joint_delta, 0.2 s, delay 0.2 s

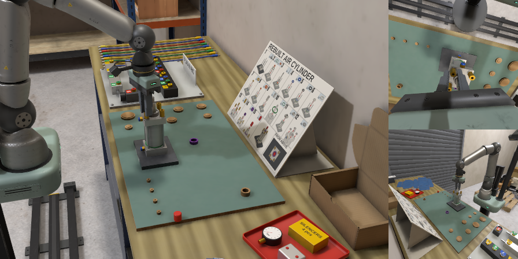R joints -27 6 -45 115 5 61 142, 423 -104 1047, 0 0 -100, -31 95 0, 20. Torso joints 487. Base. Camera 244 -1329 1667, 23 84 -49, 96 -26 -1

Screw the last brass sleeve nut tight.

R544493549502489497007500
